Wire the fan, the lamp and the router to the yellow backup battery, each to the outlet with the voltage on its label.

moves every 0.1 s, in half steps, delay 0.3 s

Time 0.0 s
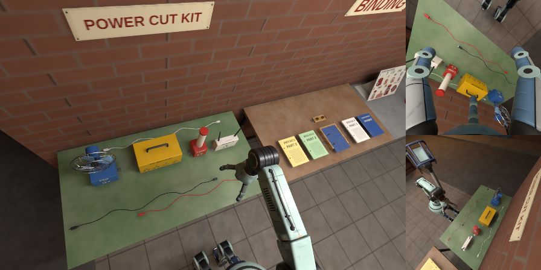C561 R576702313500600500411500454142t500418647i571541647m429541647e600658231

hold
B502502500
B506507500
B511514500
B516521500
B520527500
B523531501
B525532501
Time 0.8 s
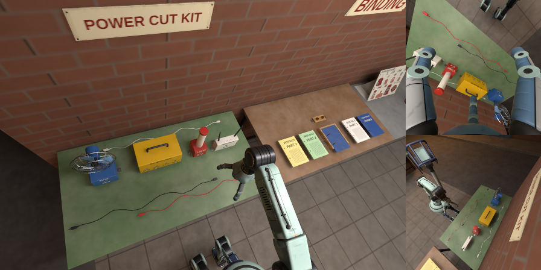C561 R570702314500600500411500454142t500418647i571541647m429541647e593658232

B526532500
B525532500
B522529500
B520526500
B516520500
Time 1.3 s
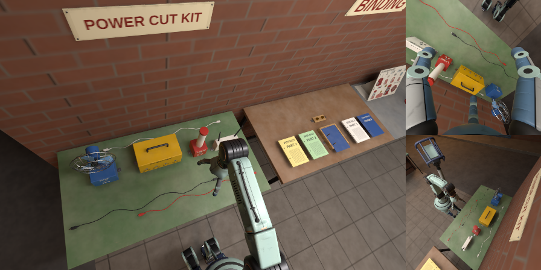C561 R547702318500600500411500454142t500418647i571541647m429541647e571658236

B511514500
B505507500
hold
hold
hold
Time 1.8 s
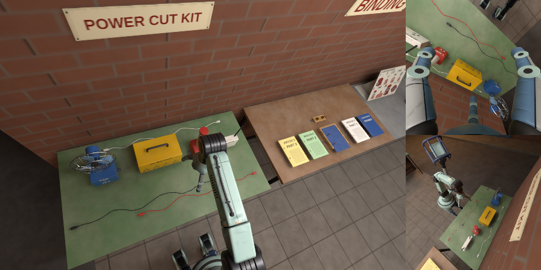C561 R534702320500600500411500454142t500418647i571541647m429541647e559658239

hold
hold
hold
hold
R487508496504504501500t500507500i494497500m506497500
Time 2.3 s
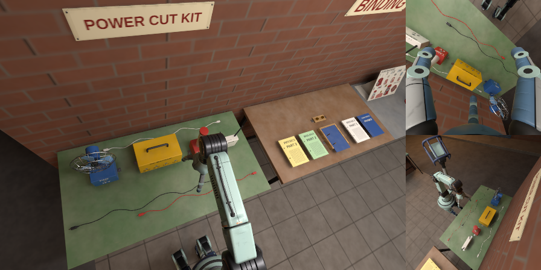C561 R535702320500600500411500454142t500418647i571541647m429541647e559658238

R469520491505508504500t500512500i490494500m510494500
R451530484509512505500t500511500i490494500m510494500
R439540480511516505500t500509499i491495499m509495499
R428548475513522506500t500506500i491495500m509495500
R420556473514526508500t500505500i490495500m510495500
R421558471514526508500t500505500i490494500m510494500
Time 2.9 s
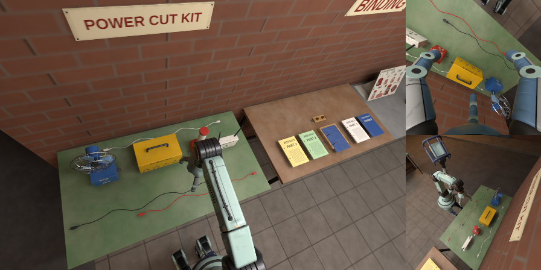C561 R527707318498600506408500461123t500430647i560535647m440535647e560656233

R421560469514526508500t500507500i490494500m510494500
R420560469516528511500t500508500i490494500m510494500
R420560469515526515500t500508500i490494500m510494500
R420562469514524517500t500508500i490494500m510494500
R420562469513524518500t500509500i490494500m510494500
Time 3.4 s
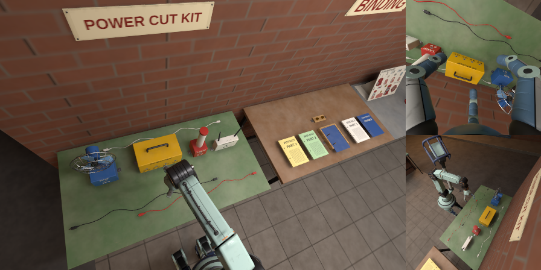C561 R505723311495598520401498484094t500440647i545526647m455526647e560655229

R419560470510522522500t500509500i489494500m511494500
R421560471508520523500t500511500i489494500m511494500
R421560469507518525500t500512500i489494500m511494500
R421560469504516528500t500512500i490494500m510494500
R424562468499514531500t500512500i495497500m505497500
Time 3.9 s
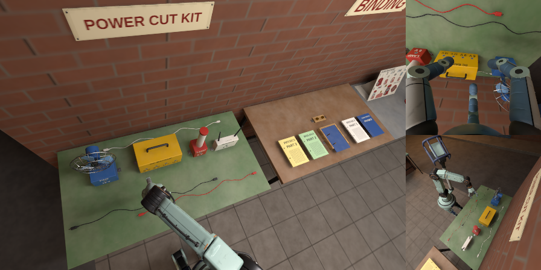C561 R482740303486593534402483506061t500454647i530517647m470517647e556656231

R424564468497512532500t500513500i496497500m504497500
R426560468493510533500t500507500i498499499m502499499
R426560468490510535500t500506497i489494495m511494495
R429560471486508533500t500504500i499500500m501500500
R435556473482506532500t500506498i494496497m506496497
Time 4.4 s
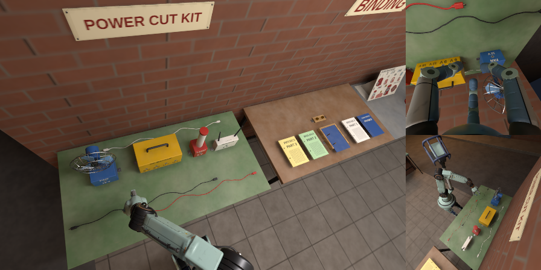C561 R460757294467586538412457520031t500474647i519511647m481511647e546659235

R438552476479506531500t500511496i488493494m511493494
R442548479479506531500t500500501i504502502m496502502
R443546481477504529500
R445544482474502526500
R444542484470500525500i504502501
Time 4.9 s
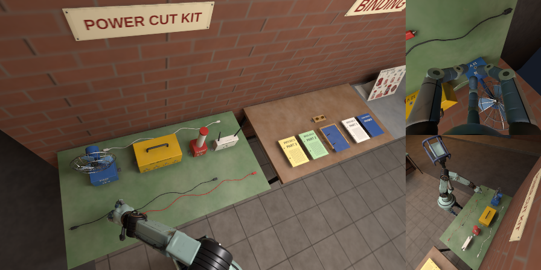C561 R441772286445578528430438535007t500484643i508505642m491505642e533666242

R448540487470500525500m499501500
R448536491471498523500
R448536493469496520500
R448536493468496518500
R446536493468494516500
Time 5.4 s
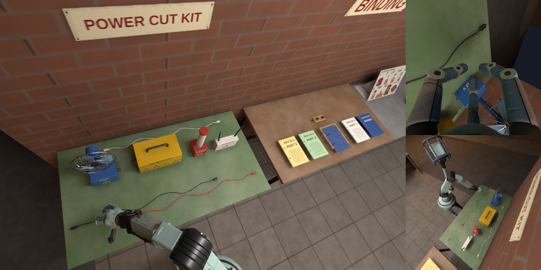C561 R425783280428568510446434552025t500479647i518510647m482510647e521676250

R444538492467492513500
R447540495466490509500
R450544494469488506500
R452542492473486500500
R462536493480488498500
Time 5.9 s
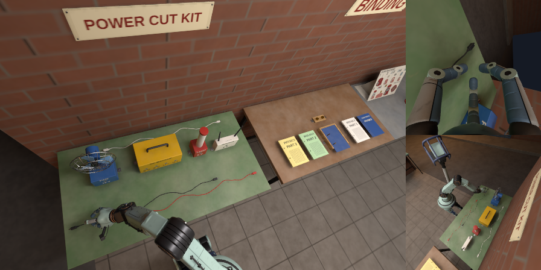C561 R410792276419557486450446568026t500479647i518510646m482511647e509692259

R476526495488492499500
R490514497494496498500
hold
R499500502
hold
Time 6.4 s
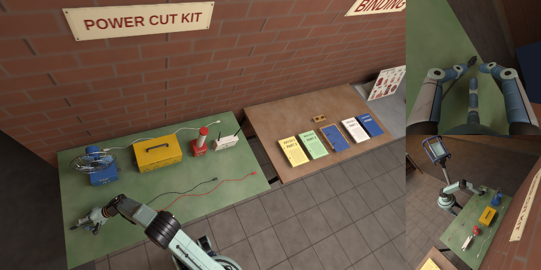C561 R400802274422553467443461572026t500479647i518510646m482511647e502707263

R496500499
R481506494
R465514490499502502500
R458520488
R460524488
R468522489
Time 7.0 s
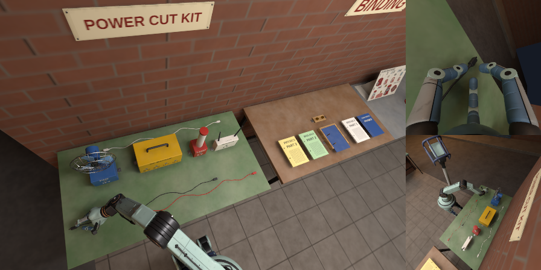C561 R397803273422553467443461572026t500479647i518510646m482511647e499710263

R477516491
R490510497
R498506499
hold
Rm498499500
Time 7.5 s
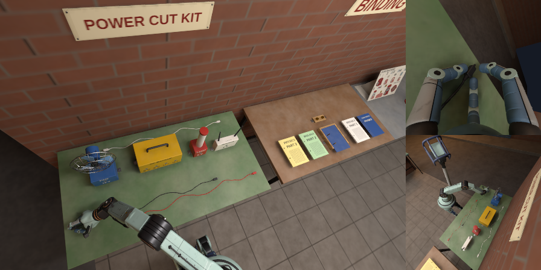C561 R388808270421552467444460573025t500479647i518510646m483511646e495717261

R500504500t500505500i496498500m502496500
R500502500
R500498500t500505500i496498500m502497500
Rt500504500i496498500m503497500
Rt500502499i498499499m502499499
Rt500506497i492496496m508495496
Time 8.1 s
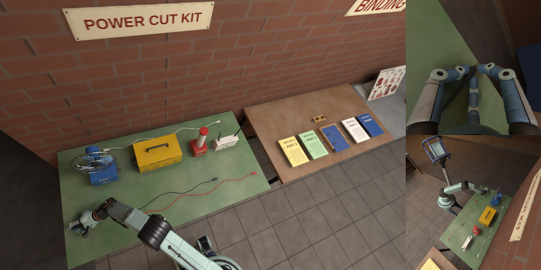C561 R388808270421552468444460573017t500484647i515508647m485509646e495716261

Rt500510494i487493492m513491492
Rt500512494i487492492m514490491
Rm513489492
Ri495497497
Rt500509496i498499499m510489494
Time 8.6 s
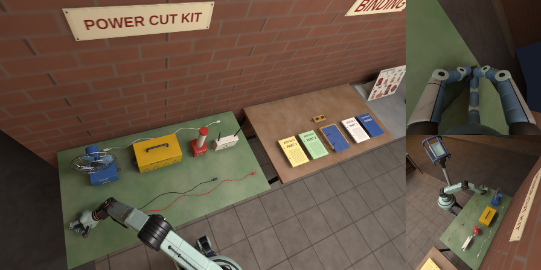C561 R388807270421552468444460573006t500487645i504503641m489509645e495716261

R500498500
R503486503t500515492i491495494m517485488
R511470505500502500500t500517491i489494493m518484486
R529458515500506500500i489494492
R549452526500512500500m518483486
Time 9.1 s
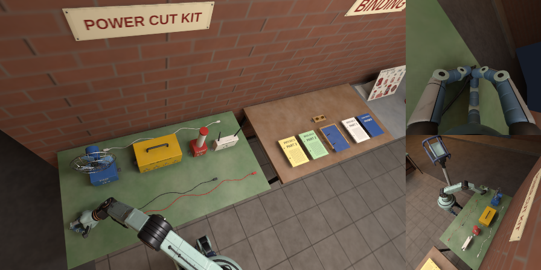C561 R389806270421552468444461573005t500487646i504502641m489509646e496715261

R567452536500520500500t500518490i489494492m520482484
R576460539500526500500
R582468542500532500500t500520488i486493489m522480481
R585472545500536500500t500522486i483491487m525479478
R585478545500536500500t500523485i482490485m526478476
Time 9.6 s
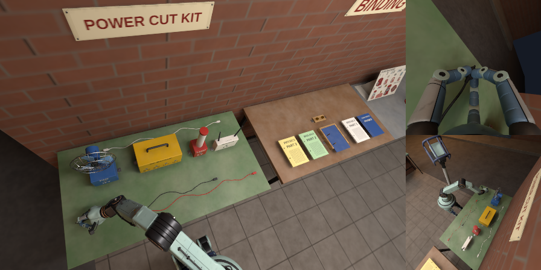C561 R403794278417552480456460580004t500487646i503502641m489509646e506698261

R585482545500538500500i483491486
R586486548500540500500m526478476
R586488548502540501500
R584492547502538501500
R582494549500538500500
